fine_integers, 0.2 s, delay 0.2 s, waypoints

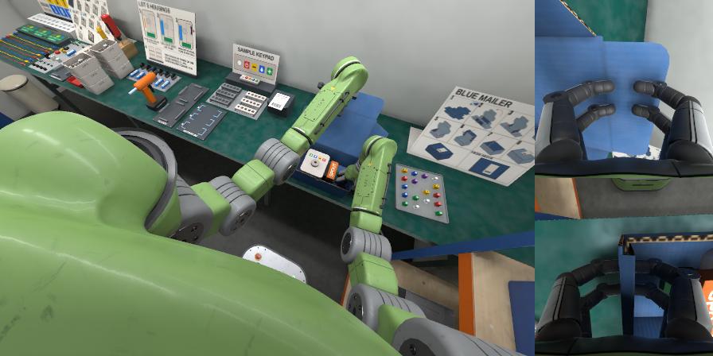R 540 -125 16, -7 0 -100, -2 100 0, 5, tips 19 -7 127, 18 14 127, -18 14 127, -18 -7 128. L 776 53 226, 64 1 -77, 77 0 64, 22, tips 19 19 130, 18 -19 130, -18 -19 131, -18 19 130. Base. Camera 92 29 723, 41 22 -88, 46 -89 0
53958,-12468,1613,250,-30711,58,512,1897,-745,12717,1842,1367,12695,-1842,1384,12673,-1842,-744,12803,77569,5314,22624,18148,18279,6663,2203,1891,1891,13045,1842,-1912,13041,-1842,-1855,13065,-1842,1901,13028,0,0,0

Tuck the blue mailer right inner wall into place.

53689,-12383,1213,255,-29655,63,27,1839,-438,12598,1842,656,12382,-1842,737,12446,-1842,89,12278,77573,5278,22573,18197,18188,6624,2308,1884,1904,13155,1842,-1854,13034,-1842,-1821,12986,-1842,1896,13035,79,7,0
